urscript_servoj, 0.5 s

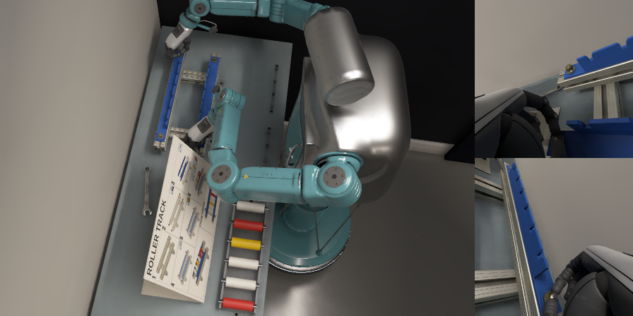R joints 30 48 -18 82 70 -63 -34, 525 -378 857, 0 0 -100, 81 59 0, 2, tips 18 34 106, 18 58 107, 6 43 70. L joints 71 -3 -98 89 36 -107 127, 425 -34 860, 0 0 -100, -82 -57 0, 1, tips 19 -34 106, 24 -57 107, 7 -44 69. Torso joints 328. Base. Camera 337 710 2365, -2 -42 -91, -100 -4 4
servoj([0.5292, 0.8291, -0.3134, 1.4228, 1.2229, -1.1055, -0.5996]) # right
rq_move(250) # right
set_thumb([0.018, 0.034, 0.106]) # right
set_index([0.018, 0.058, 0.107]) # right
set_middle([0.006, 0.043, 0.070]) # right
servoj([1.2428, -0.0531, -1.7030, 1.5545, 0.6275, -1.8740, 2.2170]) # left
rq_move(252) # left
set_thumb([0.019, -0.034, 0.106]) # left
set_index([0.024, -0.057, 0.107]) # left
set_middle([0.007, -0.044, 0.069]) # left
set_torso([0.328])
set_base([0.000, 0.000, 0.0000])

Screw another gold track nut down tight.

servoj([0.5274, 0.8254, -0.3166, 1.4139, 1.2199, -1.1021, -0.6053]) # right
rq_move(255) # right
set_thumb([0.020, 0.050, 0.097]) # right
set_index([0.021, 0.043, 0.099]) # right
set_middle([0.007, 0.044, 0.064]) # right
servoj([1.2342, -0.0536, -1.6977, 1.5494, 0.6194, -1.8775, 2.2132]) # left
rq_move(255) # left
set_thumb([0.018, -0.033, 0.106]) # left
set_index([0.023, -0.057, 0.107]) # left
set_middle([0.007, -0.044, 0.068]) # left
